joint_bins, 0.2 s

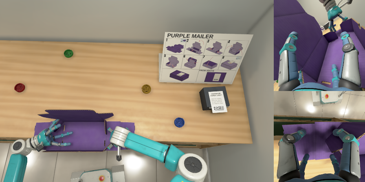R joints 41 57 -66 109 60 -67 22, 387 -251 851, 9 13 -99, 78 61 15, 93, tips 0 -53 123, 54 0 123, 0 54 123, -52 0 123. L joints 16 -9 3 64 86 -70 -5, 459 -3 894, 26 -96 1, -96 -26 13, 126, tips 0 74 122, 74 0 122, 0 -74 123, -65 0 127. Torso joints 550. Base. Camera 275 -328 1845, 33 -5 -94, -14 -99 1

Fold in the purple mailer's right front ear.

148 98 128 95 153 109 119 189 128 128 128 128 128 128 128 128 128 128 128 128 127 128 128 129 128 128 128 243 128 128 128 128 128 128 128 128 128 130 128 129 128 128 128 128
